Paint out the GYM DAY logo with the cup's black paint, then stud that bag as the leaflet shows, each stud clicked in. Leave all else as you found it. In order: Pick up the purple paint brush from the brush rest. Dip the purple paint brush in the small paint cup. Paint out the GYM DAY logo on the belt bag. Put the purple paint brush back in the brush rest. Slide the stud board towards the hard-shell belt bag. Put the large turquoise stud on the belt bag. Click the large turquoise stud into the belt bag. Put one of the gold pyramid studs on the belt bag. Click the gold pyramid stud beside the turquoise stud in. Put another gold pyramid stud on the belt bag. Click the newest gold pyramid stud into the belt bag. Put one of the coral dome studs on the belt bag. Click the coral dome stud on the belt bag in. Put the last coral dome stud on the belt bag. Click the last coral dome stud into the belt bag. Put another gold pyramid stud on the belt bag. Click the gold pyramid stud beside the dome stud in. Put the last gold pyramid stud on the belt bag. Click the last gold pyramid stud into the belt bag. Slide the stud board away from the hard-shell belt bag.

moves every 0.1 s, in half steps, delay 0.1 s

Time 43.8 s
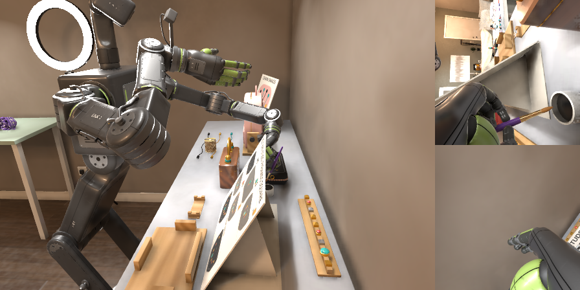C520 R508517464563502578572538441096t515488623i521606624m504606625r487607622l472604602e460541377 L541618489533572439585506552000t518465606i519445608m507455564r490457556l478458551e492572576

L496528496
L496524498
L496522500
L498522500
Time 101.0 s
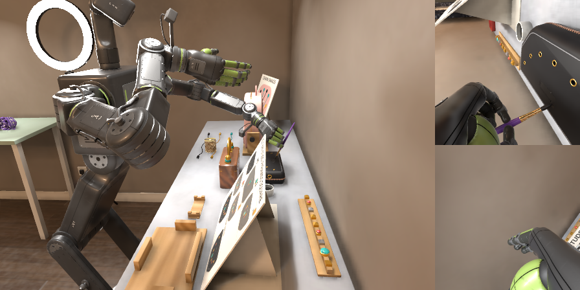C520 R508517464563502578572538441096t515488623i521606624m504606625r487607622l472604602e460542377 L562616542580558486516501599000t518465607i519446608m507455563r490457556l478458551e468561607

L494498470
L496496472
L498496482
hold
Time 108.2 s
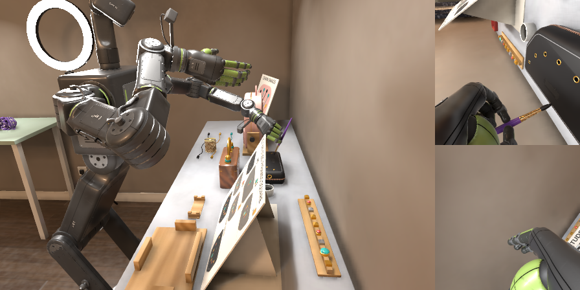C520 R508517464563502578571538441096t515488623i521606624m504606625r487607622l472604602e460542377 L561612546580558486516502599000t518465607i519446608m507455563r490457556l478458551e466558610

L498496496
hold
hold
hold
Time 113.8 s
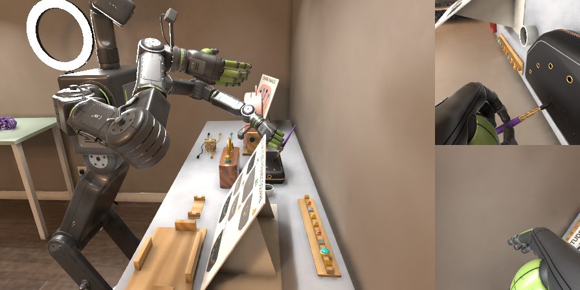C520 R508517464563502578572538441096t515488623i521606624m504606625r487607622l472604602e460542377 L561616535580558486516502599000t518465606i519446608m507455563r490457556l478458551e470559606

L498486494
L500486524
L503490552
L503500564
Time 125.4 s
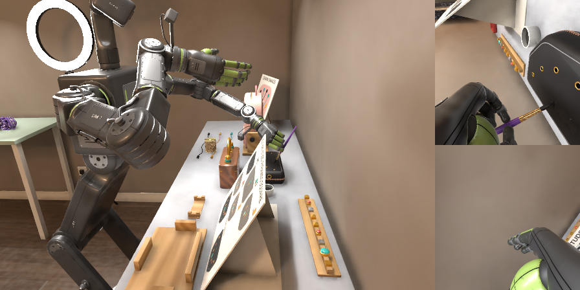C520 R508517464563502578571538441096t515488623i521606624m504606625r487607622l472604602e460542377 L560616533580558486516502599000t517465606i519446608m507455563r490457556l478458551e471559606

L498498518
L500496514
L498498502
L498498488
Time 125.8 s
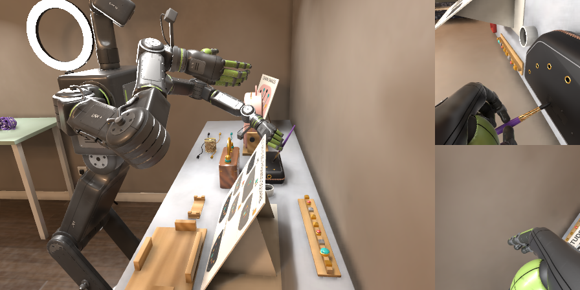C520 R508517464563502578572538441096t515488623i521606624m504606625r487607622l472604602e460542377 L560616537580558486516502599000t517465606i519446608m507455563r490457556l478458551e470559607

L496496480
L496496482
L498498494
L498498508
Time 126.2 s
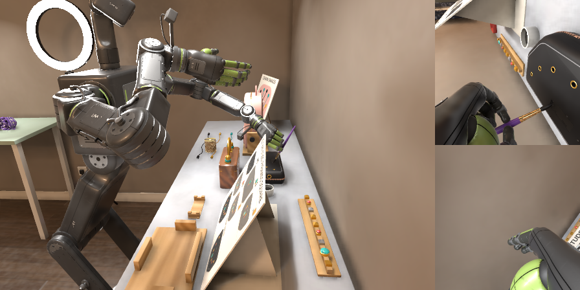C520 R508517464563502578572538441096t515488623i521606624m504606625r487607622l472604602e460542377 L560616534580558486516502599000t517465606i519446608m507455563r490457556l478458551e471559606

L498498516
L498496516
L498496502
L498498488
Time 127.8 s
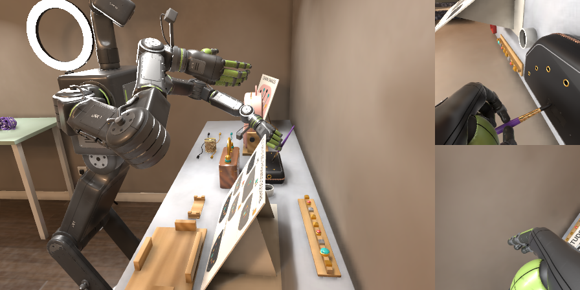C520 R508517464563502578572538441096t515488623i521606624m504606625r487607622l472604602e460542377 L559616536580558486516502599000t517465606i519446608m507455563r490457556l478458551e469560607

L498496496
L498498510
L498498518
L500498516e498496502
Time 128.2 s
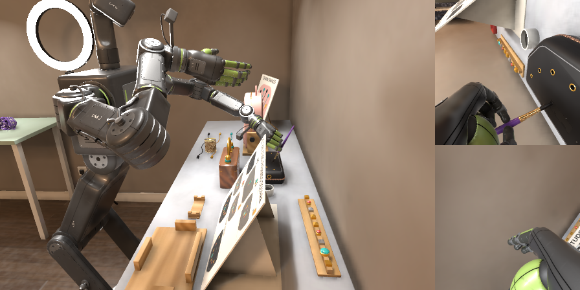C520 R508517464563502578571538441096t515488623i521606624m504606625r487607622l472604602e460542377 L559616535580558486516502599000t517465606i519446608m507455563r490457556l478458551e469559607

L498498502
L498496486
L496498478
L496496480
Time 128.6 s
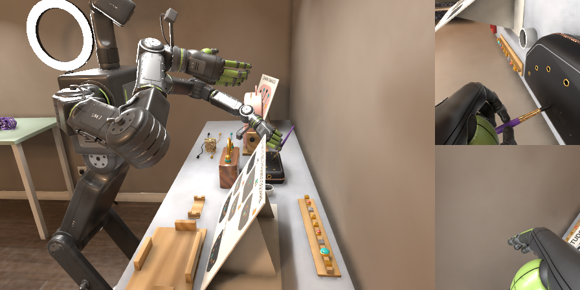C520 R508517464563502578572538441096t515488623i521606624m504606625r487607622l472604602e460542377 L559616535580558485516502599000t517465606i519446608m507455563r490457556l478458551e470559607

hold
hold
hold
L498498498
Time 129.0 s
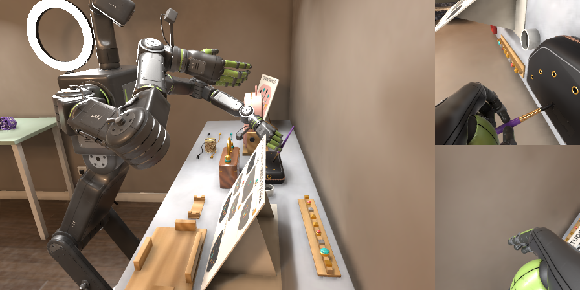C520 R508517464563502578572538441096t515488623i521606624m504606625r487607622l472604602e460542377 L559616533580558486516502599000t517465606i519446608m507455563r490457556l478458551e470558607

hold
hold
L496498496
L494498492
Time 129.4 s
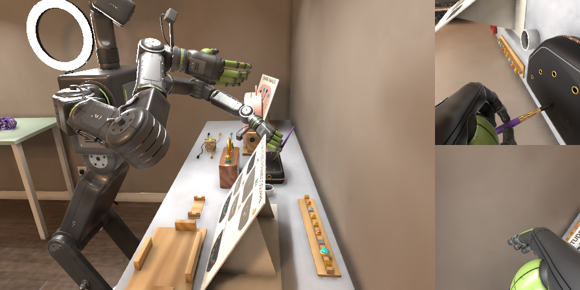C520 R508517464563502578572538441096t515488623i521606624m504606625r487607622l472604602e460542377 L559616533580558486516502599000t517465606i519446608m507455563r490457556l478458551e471558607

L494498492t502495499
L496498502
L498498514
L500498522
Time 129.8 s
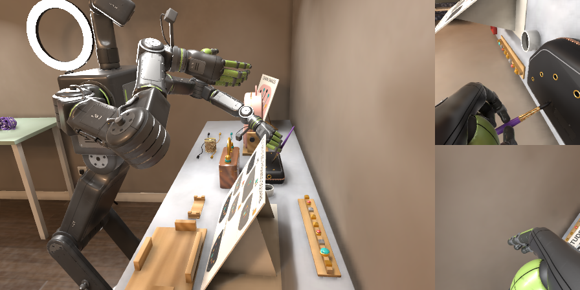C520 R508517464563502578572538441096t515488623i521606624m504606625r487607622l472604602e460542377 L558616533580558486516502599000t518465607i519446608m507455563r490457556l478458551e470558607

L500496518
L498496502
L498498486
L496498476
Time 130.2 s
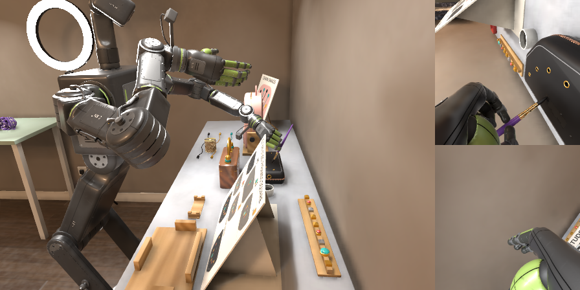C520 R508517464563502578572538441096t515488623i521606624m504606625r487607622l472604602e460542377 L559616535580558486516502599000t519466607i519446608m507455563r490457556l478458551e469559607

L496496478
L496496494
L498496512
L500498522t499494497i501506496
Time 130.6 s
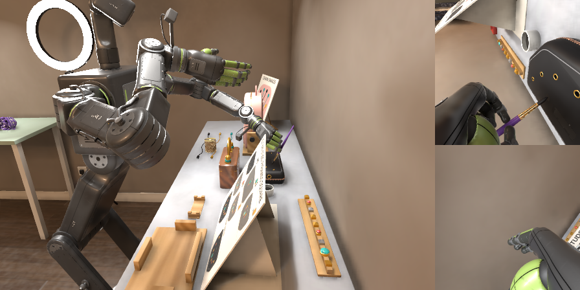C520 R508517464563502578571538441096t515488623i521606624m504606625r487607622l472604602e460542377 L558616533580558486516502599000t519466607i519446608m507455563r490457556l478458551e470559607

L500498520
L498498504
L498498484
L496496474
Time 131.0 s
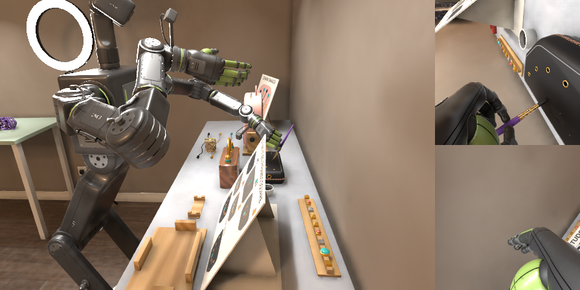C520 R508517464563502578572538441096t515488623i521606624m504606625r487607622l472604602e460542377 L559616536580558486516502599000t518465606i519446608m507455563r490457556l478458551e469559607

L496496476
L500496484
L506498494
L506498508
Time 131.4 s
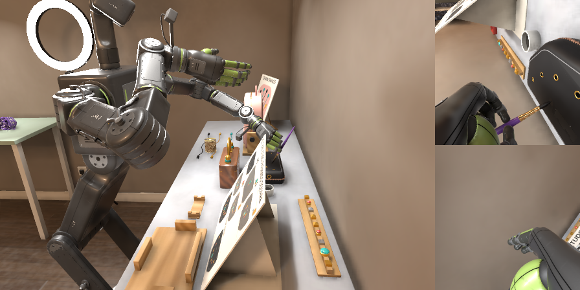C520 R508517464563502578571538441096t515488623i521606624m504606625r487607622l472604602e460542377 L559616532580558486516502599000t518465606i519446608m507455563r490457556l478458551e471559606

L502498518
L500498522
L498498518
L498498502
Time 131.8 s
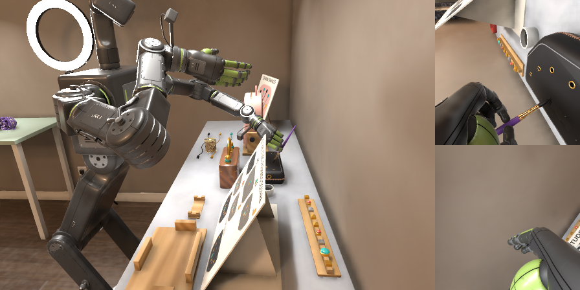C520 R508517464563502578572538441096t515488623i521606624m504606625r487607622l472604602e460542377 L560616536580558486516502599000t518465606i519446608m507455563r490457556l478458551e469560607

L498496486
L496496476
L496496476
L496498494
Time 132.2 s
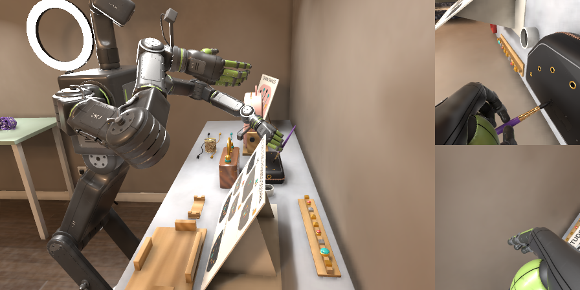C520 R508517464563502578572538441096t515488623i521606624m504606625r487607622l472604602e460542377 L560616533580558486516502599000t517465606i519446608m507455563r490457556l478458551e471560606

L498498514
L500498524e496496504
L500496520e496496504
L498496502
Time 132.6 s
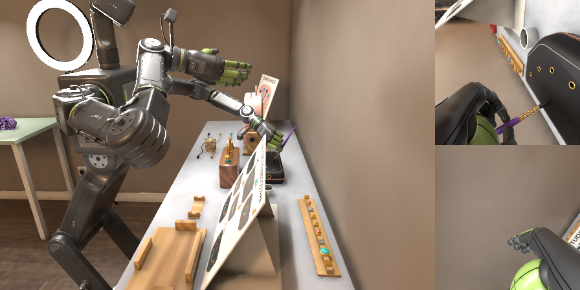C520 R508517464563502578572538441096t515488623i521606624m504606625r487607622l472604602e460542377 L560616535580558486516502599000t518465606i519446608m507455563r490457556l478458551e470559607

L496498484
L496496474
L496496476
L496496484
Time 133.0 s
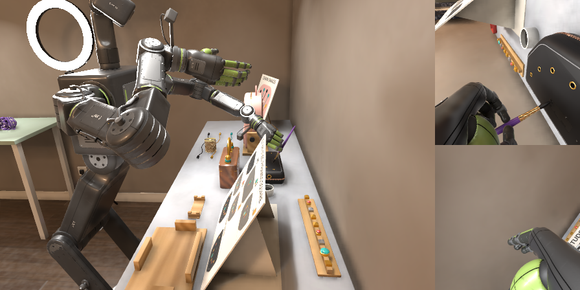C520 R508517464563502578572538441096t515488623i521606624m504606625r487607622l472604602e460542377 L560616533580558486516502599000t518465606i519446608m507455563r490457556l478458551e471559606

hold
hold
L498498500
hold
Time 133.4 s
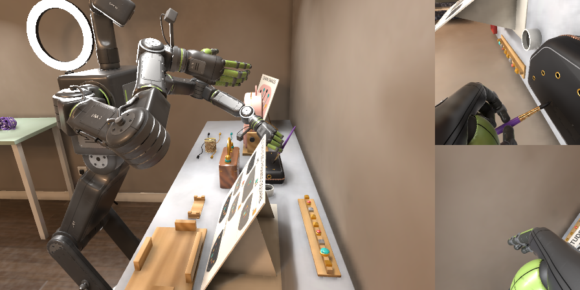C520 R508517464563502578572538441096t515488623i521606624m504606625r487607622l472604602e460542377 L559616532580558486516502599000t518465606i519446608m507455563r490457556l478458551e471559606

hold
L494498500
L492498504
L494498512
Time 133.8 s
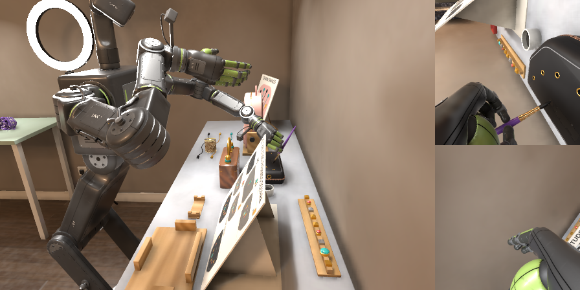C520 R508517464563502578572538441096t515488623i521606624m504606625r487607622l472604602e460542377 L559616532580558486516502599000t518465606i519446608m507455563r490457556l478458551e471559606

L498498518
L500496520
L500498518
L498498502
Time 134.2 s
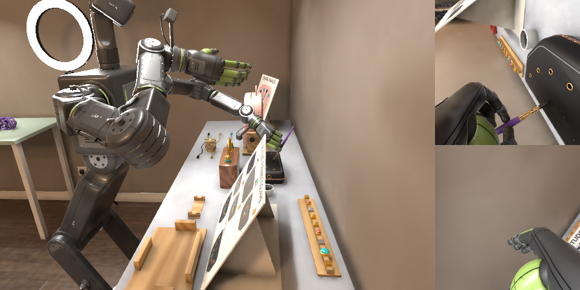C520 R508517464563502578572538441096t515488623i521606624m504606625r487607622l472604602e460542377 L559616536580558486516502599000t518465606i519446608m507455563r490457556l478458551e469559607

L496498486
L496496476
L496496480
L498496494
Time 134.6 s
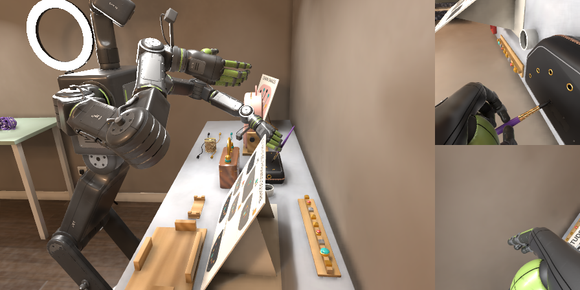C520 R508517464563502578572538441096t515488623i521606624m504606625r487607622l472604602e460542377 L559616533580558486516502599000t518465606i519446608m507455563r490457556l478458551e470559607

L498498510
L500498520
L500498520
L498498504
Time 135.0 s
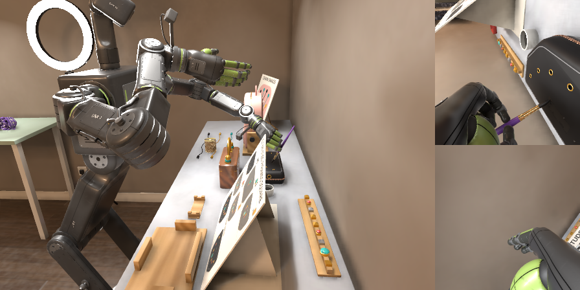C520 R508517464563502578572538441096t515488623i521606624m504606625r487607622l472604602e460542377 L559616536580558486516502599000t518465606i519446608m507455563r490457556l478458551e469560607

L496496486
L496496476
L496496478
L498498494
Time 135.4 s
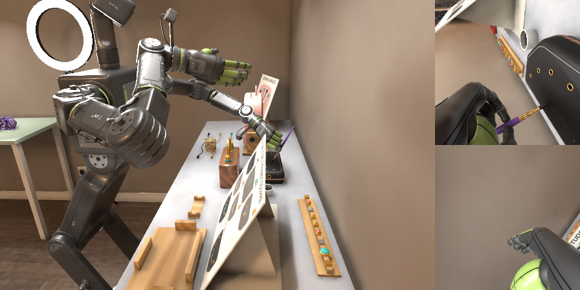C520 R508517464563502578572538441096t515488623i521606624m504606625r487607622l472604602e460542377 L559616534580558486516502599000t517465606i519446608m507455563r490457556l478458551e470559607

L498498512
L500498522
L500496522
L500496520
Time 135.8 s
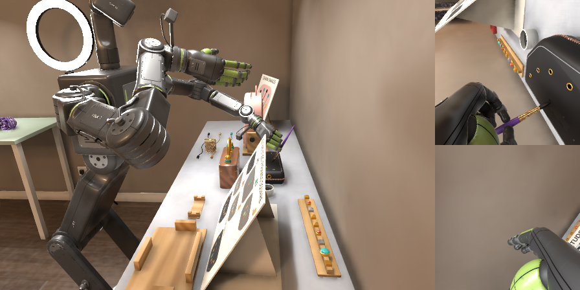C520 R508517464563502578572538441096t515488623i521606624m504606625r487607622l472604602e460542377 L559616536580558486516502599000t517465606i519446608m507455563r490457556l478458551e468560607

L500498520
L500498520
L500498522e496494504
L500498522e496494504
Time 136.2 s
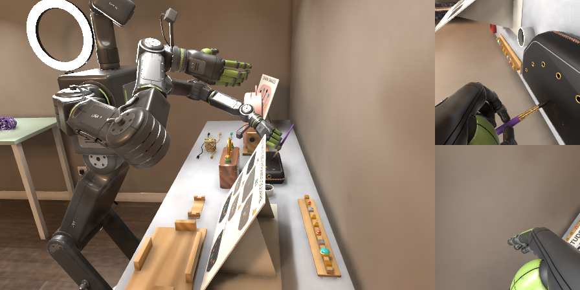C520 R508517464563502578572538441096t515488623i521606624m504606625r487607622l472604602e460542377 L559616540580558486516502599000t518465606i519446608m507455563r490457556l478458551e467560608

L500498520
L500498520
L500496518
L498498502
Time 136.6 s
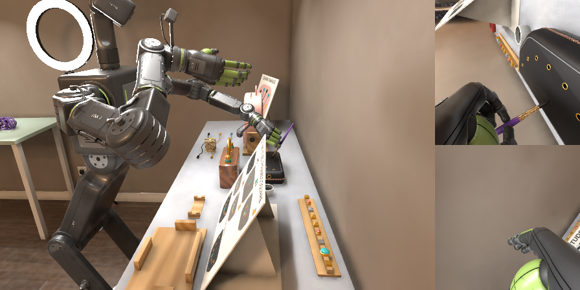C520 R508517464563502578572538441096t515488623i521606624m504606625r487607622l472604602e460542377 L560616546580558486516502599000t518465606i519446608m507455563r490457556l478458551e465560609

L498498486
L496498478
L496496480
L496496494
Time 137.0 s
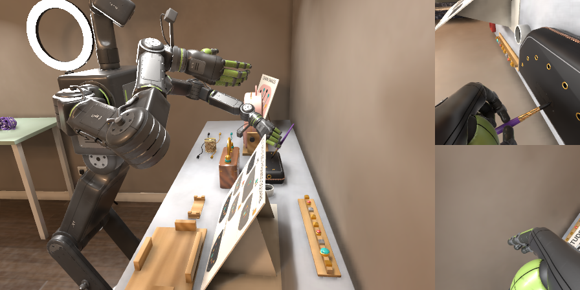C520 R508517464563502578572538441096t515488623i521606624m504606625r487607622l472604602e460542377 L560616544580558486516502599000t517465606i519446608m507455563r490457556l478458551e466560609

L500496512
L500498520
L500498518
L498498502
